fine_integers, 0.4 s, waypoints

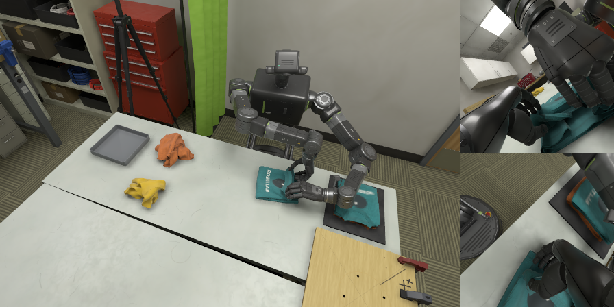R 453 147 51, 0 -62 -79, 0 79 -62, 29, tips 15 25 124, 21 69 125, 4 67 125, -12 65 121, -28 71 109. L 583 146 50, 0 -67 -74, 0 74 -67, 29, tips 15 -24 124, 21 -69 125, 4 -67 125, -13 -69 122, -28 -70 110. Base. Camera 1310 29 1026, -67 -15 -73, -25 97 2
45264,14743,5057,51,29706,-10220,2868,1506,2459,12423,2142,6916,12491,386,6738,12478,-1235,6496,12148,-2802,7093,10940,58283,14602,5026,19,-29310,11262,2891,1530,-2421,12443,2097,-6930,12544,434,-6694,12465,-1299,-6884,12215,-2827,-7004,10958,0,0,0

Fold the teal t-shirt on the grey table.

45267,14812,5035,59,29703,-10221,2836,1506,2510,12445,2142,6816,12491,361,6866,12452,-1289,6828,12111,-2790,7126,10928,58348,14788,4978,15,-29309,11269,2845,1526,-2488,12422,2141,-6907,12551,365,-6835,12567,-1301,-6958,12245,-2820,-7054,10952,-11,-1,0
